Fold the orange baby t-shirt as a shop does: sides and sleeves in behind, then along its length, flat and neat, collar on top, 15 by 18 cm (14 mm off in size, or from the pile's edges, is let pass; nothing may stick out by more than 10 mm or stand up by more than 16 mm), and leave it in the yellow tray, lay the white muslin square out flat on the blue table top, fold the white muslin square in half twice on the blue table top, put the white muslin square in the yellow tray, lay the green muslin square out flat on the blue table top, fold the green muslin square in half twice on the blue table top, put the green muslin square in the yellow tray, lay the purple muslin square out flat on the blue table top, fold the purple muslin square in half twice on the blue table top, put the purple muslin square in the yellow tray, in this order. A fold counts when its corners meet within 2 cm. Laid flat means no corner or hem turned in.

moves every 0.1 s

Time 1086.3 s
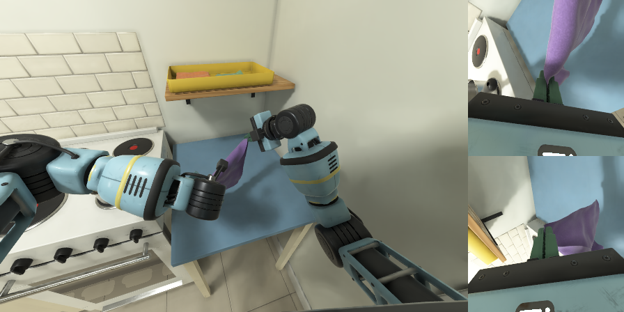C540 R512578369454564562533577445002e566599290 L473604335477569569568562461002e412547298 E497540

hold
hold
hold
hold
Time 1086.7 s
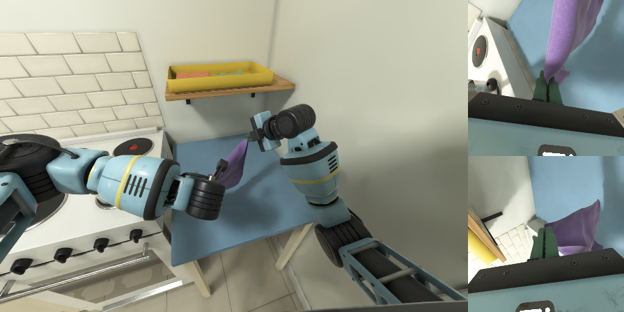C540 R512578369454564562533577445002e566599290 L473604335477569569568562461002e412547298 E497540

hold
hold
hold
hold
B497500500
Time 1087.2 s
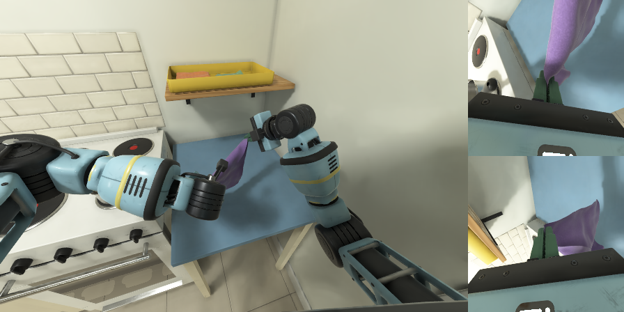C540 R512578369454564562533577445002e566599290 L473604335477569569568562461002e412547298 E497540

B487497500
B472494501
B458491502
B450490502
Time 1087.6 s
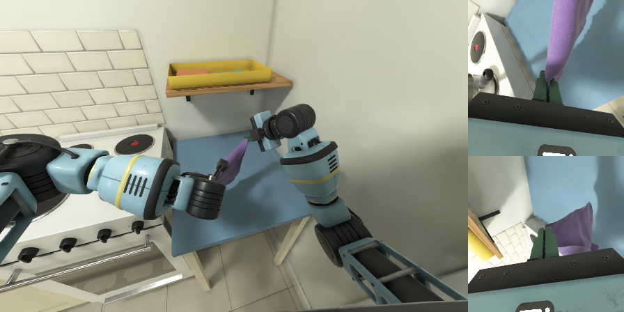C540 R512579369454564562533576445002e567599286 L473605335477569568568562460002e413547294 E497540

B451490502
B461491501
B476494501
hold
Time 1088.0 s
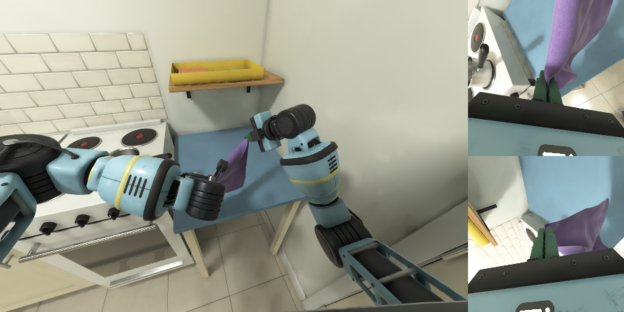C540 R512578370454563562533577446002e566599292 L473604336477568569568563461002e411547300 E497540

L499502504
hold
hold
hold
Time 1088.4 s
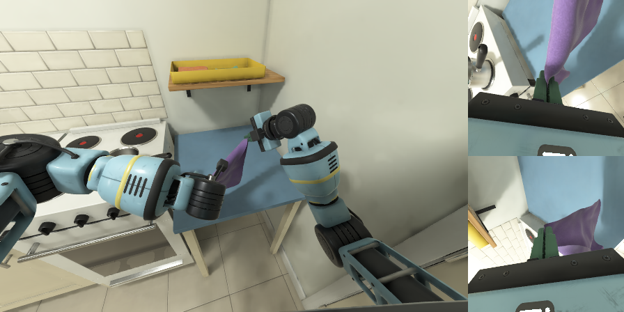C540 R512579369454564562533577445002e566599289 L473604335477569568568562460002e412547298 E497540

hold
hold
hold
hold
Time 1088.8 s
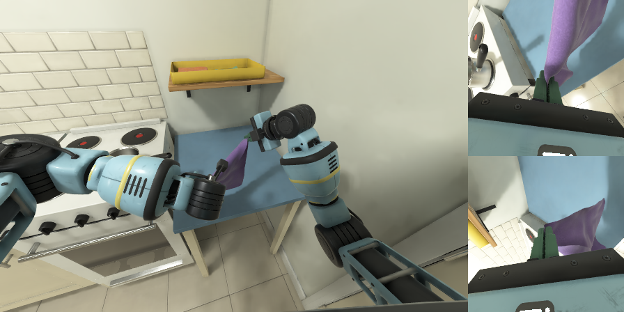C540 R512578369454564562533577445002e566599290 L473604335477569569568562461002e412547298 E497540

hold
hold
hold
hold
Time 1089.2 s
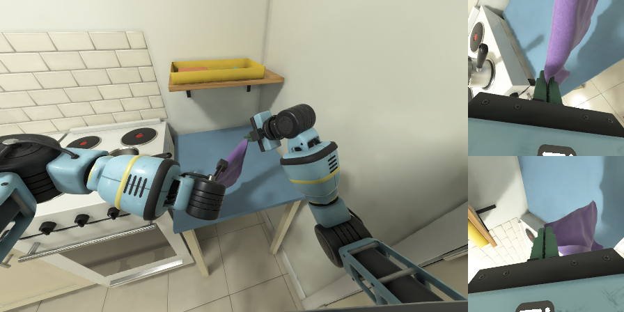C540 R512578369454564562533577445002e566599290 L473604335477569569568562461002e412547298 E497540

hold
hold
hold
R505500497500501500500 L504500499500502500500
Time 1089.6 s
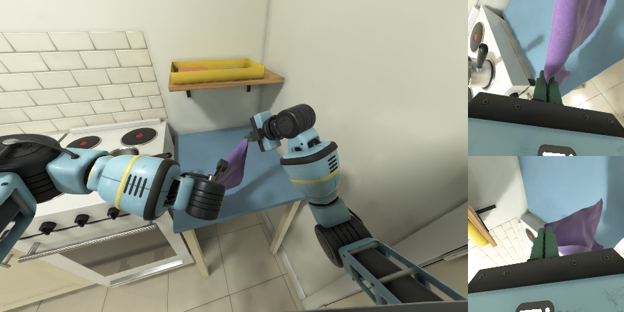C540 R512578369454564562533577445002e566599290 L473604335477569569568562461002e412547298 E497540

R511500493499502500500 L508500499500504499500
R515500490499503500500 L512500498500505499500
R517501489499503500500 L513501497499506499500
R519501488499503500500 L514501497499506499500
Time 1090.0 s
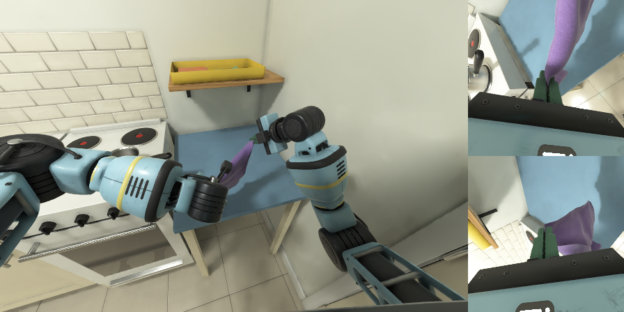C540 R518578366457564563531576443002e569601288 L477604335482569570565561456002e413547299 E497540

R520500487498503499500 L515501497499507499500
R521500486498504499500 L516502497499507499500
R522500486499504500500 L517503497500508499500
R523502485499504500500 L518503496500508499500
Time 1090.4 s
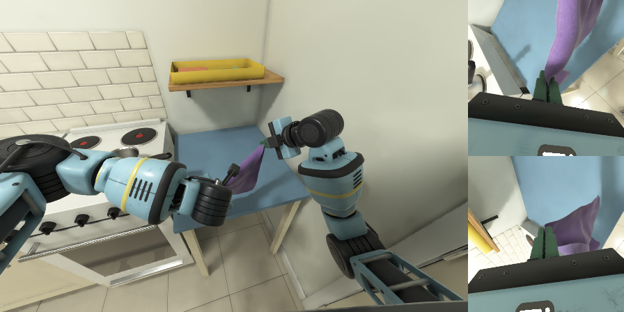C540 R527579360460566564528575440002e574604285 L484605333490570571561560449002e415548299 E497540

R523501485498504500500 L518503496499508498500e506499502
R523501485498504500500 L518504496499508498500
R523501485498504500500 L517505497499508499500
R521501485498504499500 L517506496499508499500
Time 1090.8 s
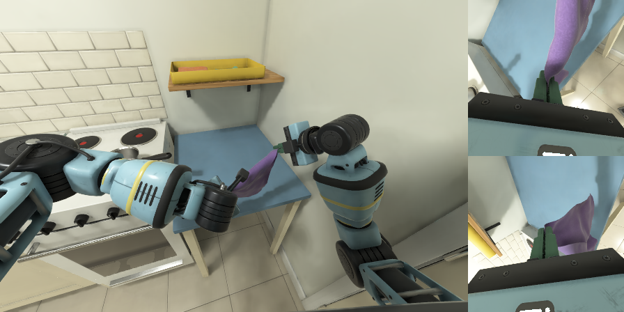C540 R537579353464567565524574437002e579607281 L492606331500571570555559441002e418548300 E497540

R521501486499504499500e515503491 L516506496499508499500
R520502487499504500500e521501490 L514507496499507499500
R518502488499503500500e526498491 L513507497499506498500
R516502489499502500500e528496492 L512508497499506498500
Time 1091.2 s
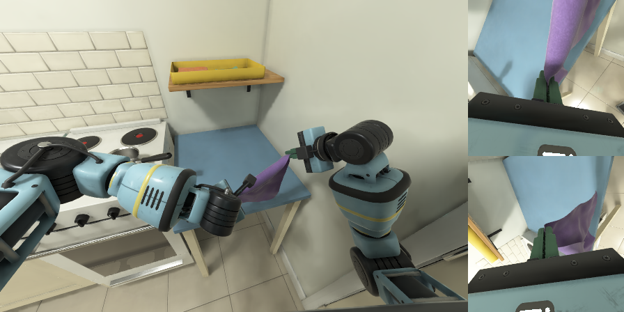C540 R545580347468568566521573435002e587607277 L498610330508572569550557435002e420550301 E497540

R513502490499502500500e527495492 L511508497499505499500
R511502491499502500500e522495492 L509508497498504499500
R509502492499502500500e517496493 L507509497498504499500
R507502494e514497493 L504509497
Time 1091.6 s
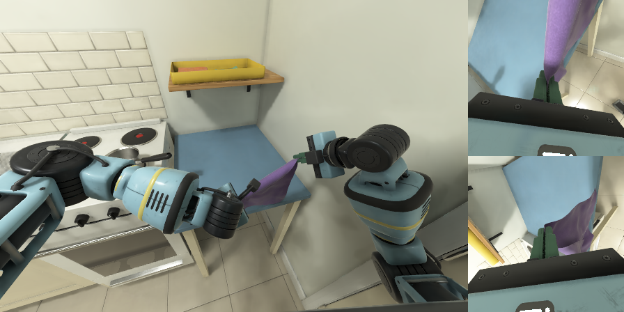C540 R550581343470569566519572434002e597606274 L502613329514573567546554430002e421552301 E497540

R504503495e512498494 L503509497499502500500
R502504496e508500495 L502509498499502500500
R502506497 L501510498
R501508498 L500510499499501499500
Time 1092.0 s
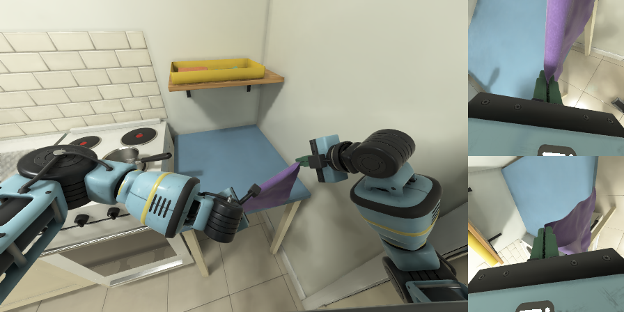C540 R551582341470569566519572433002e601605271 L503617328516574565545554428002e421555300 E497540

R501510498 L500510499
R501512498 L500511499499500500500
R501512498 L500511498499500500500
R500511499 L500510499
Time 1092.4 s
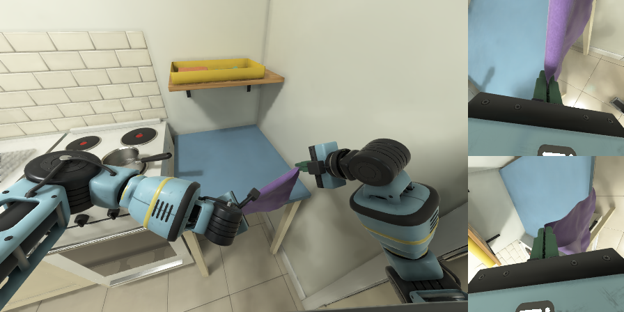C540 R552587341470569566519572433002e601608267 L503622327517575564545552427002e421558300 E497540

R500510499 L500509499499500500500
R500509500 L500508499
R501508500 L500507500499501500500
L500504500
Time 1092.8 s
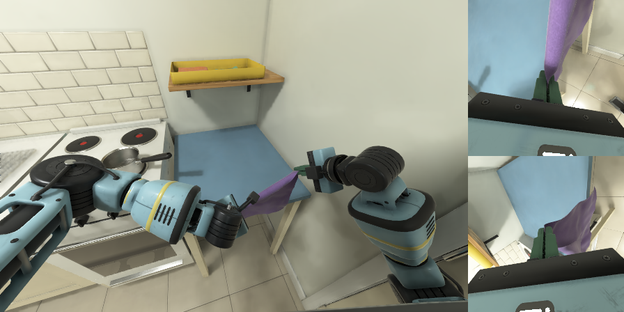C540 R552591340470569566519572433002e602610264 L503625327517576563544551427002e421560300 E497540

R500501500
hold
hold
hold
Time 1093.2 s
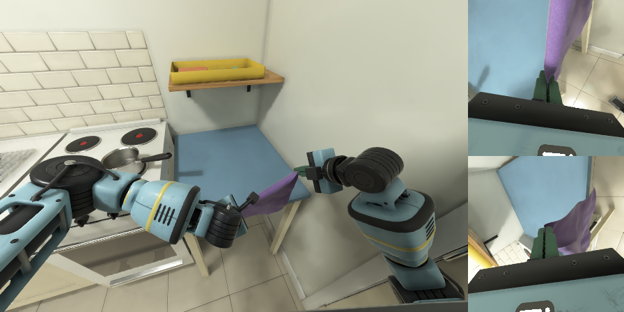C540 R552591340470569566519572433002e602610264 L503626327517576563544551426002e421560300 E497540

hold
hold
Re494503500
Re482509500
Re473514500
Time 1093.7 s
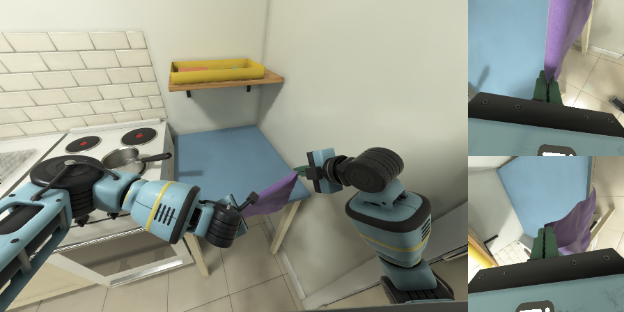C540 R552591341470569566519572433002e598612264 L503626327517576563544551426002e421560300 E497540

Re469514501
Re469512501
Re469510501
Re476507501
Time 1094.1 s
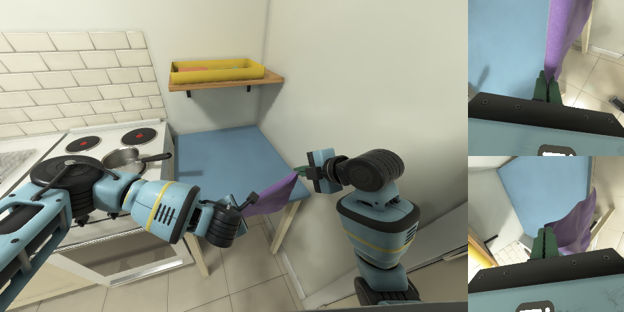C540 R552591341470569566519572434002e585617264 L503626327517576563544551426002e421560300 E497540

R500501500
hold
R500500500
hold
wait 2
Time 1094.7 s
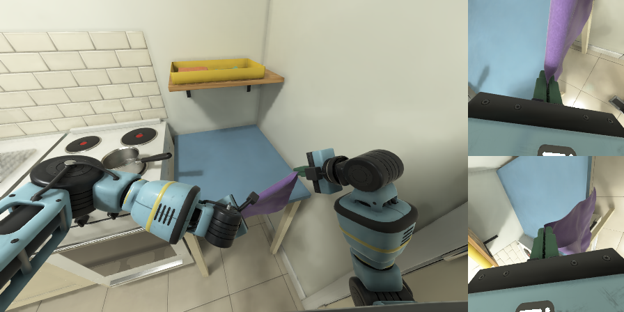C540 R552591341470569566519572433002e583618264 L503626327517576563544551426002e421560300 E497540

R500502501501500501500 L500502501
R500504502503500501500 L500504501
R499506503504500501500 L500506501e502500500
R499505503505500501500 L499506502
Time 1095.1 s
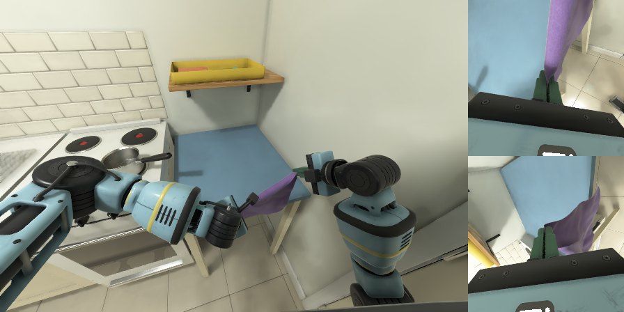C540 R551593342469565569518575437002e582620261 L503627328517576563544551426002e422561300 E497540

R499505503505500502500 L499505502
R499505502505501502500 L499505501
L500503500
R500501501501500500500
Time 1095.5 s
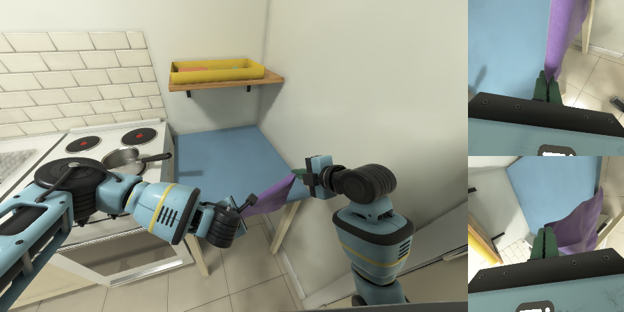C540 R551595342469561573516579441002e582622256 L503629328517576563544551426002e422561300 E497540

hold
R500500500
hold
hold
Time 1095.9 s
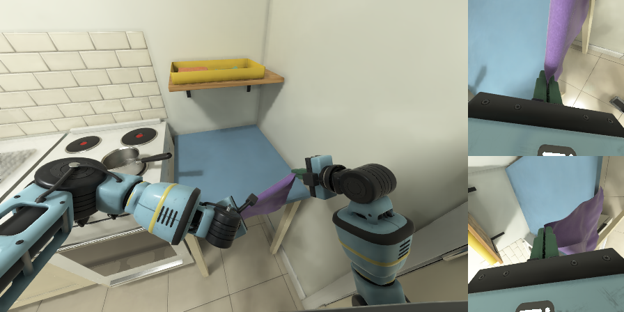C540 R551595342469561573517579441002e582622257 L503629328517576563544551426002e422561300 E497540

hold
hold
hold
B501500500
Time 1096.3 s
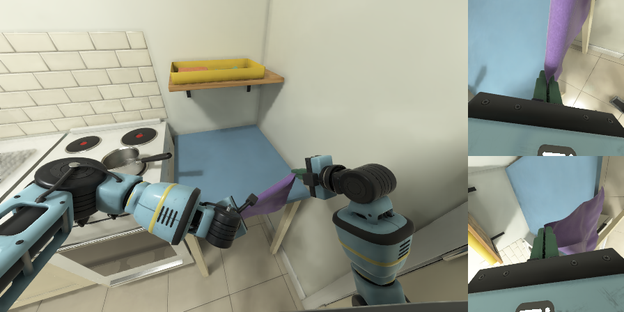C540 R551595342469561573517579441002e582622257 L503629328517576563544551426002e422561300 E497540

B510502500
B524505500
B538509500
B545510500
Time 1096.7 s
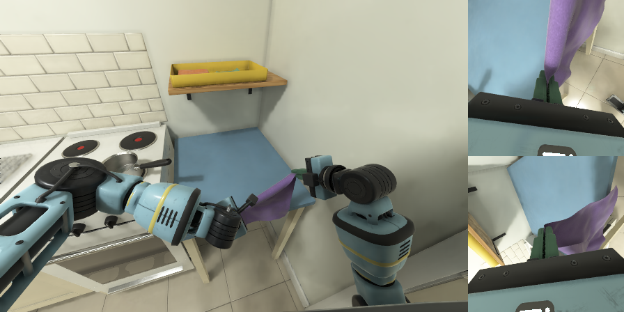C540 R551595343468561573517579441002e582622258 L503629329517576563544552427002e421562301 E497540

B544510500
B533507499
B516503499
hold
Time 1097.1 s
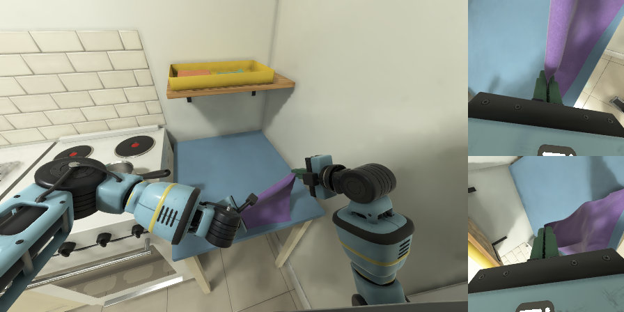C540 R551595342469562572517578440002e582622255 L503630328517576562544551426002e422561298 E497540

hold
hold
hold
hold
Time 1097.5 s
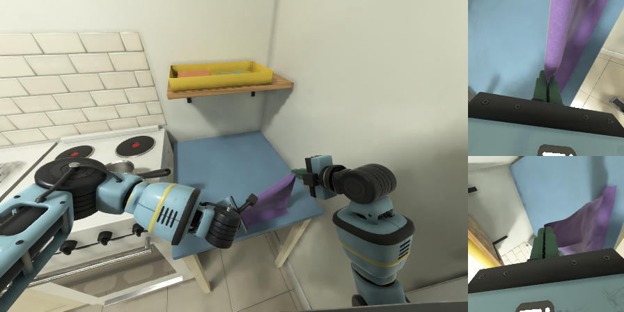C540 R551595342469561573517579441002e582622256 L503629328517576563544551426002e422561299 E497540

hold
hold
hold
hold
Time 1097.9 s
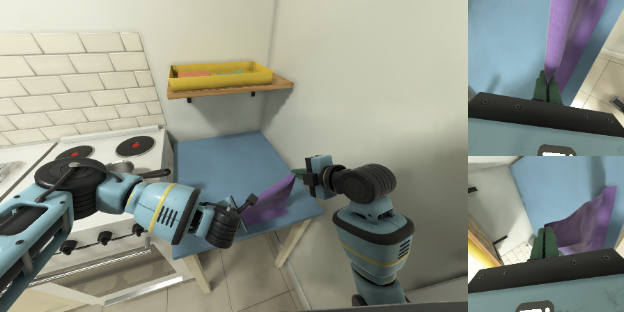C540 R551595343469561573517579441002e582622257 L503629328517576563544551426002e422561300 E497540

hold
hold
hold
hold
